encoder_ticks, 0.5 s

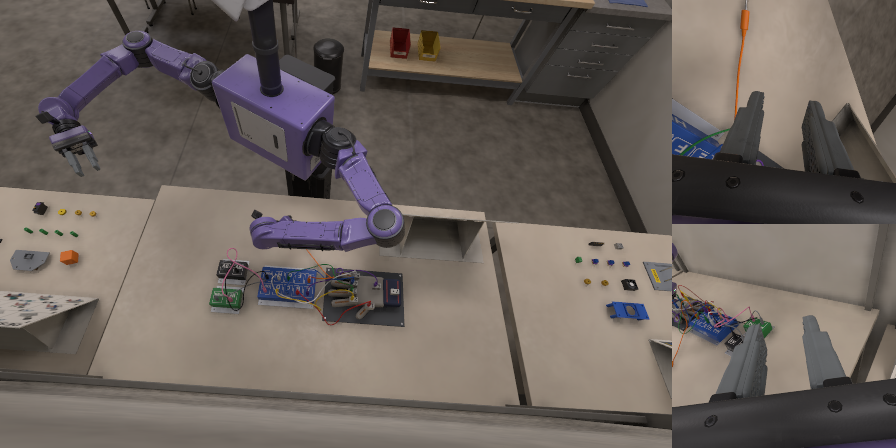R joints 63 93 114 99 147 69 -104, 509 -345 1172, 41 88 -24, 91 -42 0, 34. L joints 100 62 64 129 79 109 -81, 263 210 982, -58 1 -82, -78 30 55, 36. Torso joints 822. Base. Camera 636 546 1960, -43 -21 -88, -53 84 6
2762,3103,3348,3176,3724,2829,864,34,3182,2757,2776,3515,2944,3293,1127,36,822,0,0,2048

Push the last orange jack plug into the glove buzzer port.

2762,3103,3348,3177,3725,2828,865,34,3016,2938,2762,3579,3069,2937,995,36,822,0,0,2048
